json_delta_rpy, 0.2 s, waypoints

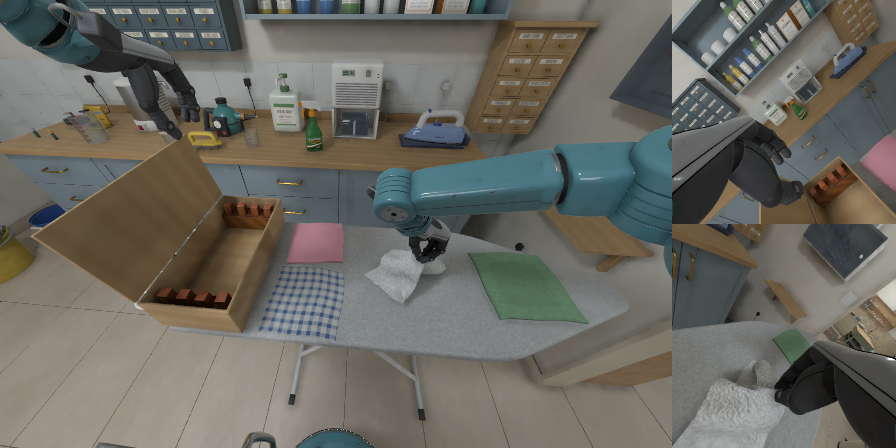R 486 -152 991, 0 0 -100, 31 -95 0, 0, tips 12 45 122, 17 57 126, 4 50 123. L 502 302 1267, 20 -1 -98, -98 -1 -20, 36, tips 15 -21 124, 21 -72 126, 4 -72 125. Base. Head 6 43. Camera 140 8 1398, 73 7 -68, 10 -99 0

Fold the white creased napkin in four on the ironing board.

{"right": {"position": {"x": 4.0, "y": 0.7, "z": 19.4}, "thumb": {"thumb_x": 6.3, "thumb_y": 20.0, "thumb_z": -9.3}, "index": {"index_x": 2.7, "index_y": -18.6, "index_z": -7.5}, "middle": {"middle_x": 0.6, "middle_y": -3.6, "middle_z": -1.5}}, "left": {"grip": 0.38, "thumb": {"thumb_x": 0.9, "thumb_y": -0.7, "thumb_z": 0.1}, "index": {"index_x": 0.0, "index_y": 0.1, "index_z": 0.0}, "middle": {"middle_x": 0.0, "middle_y": -0.2, "middle_z": 0.1}}}
